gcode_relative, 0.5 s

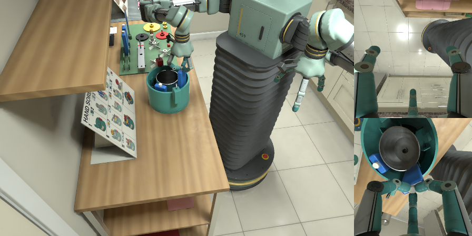R 411 -105 1083, 0 -1 -100, -87 49 -1, 11, tips 0 -15 131, 12 6 130, -11 6 129. L 276 347 1188, 0 0 -100, 1 -100 0, 142, tips 0 82 147, 71 -41 147, -71 -41 147. Base. Camera 978 598 1780, -40 -53 -75, -78 62 -3

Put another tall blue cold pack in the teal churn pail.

T1 G91 G1 X0.3 Y0.4 Z-11.6 A0.0 B0.0 C0.0 S0.0
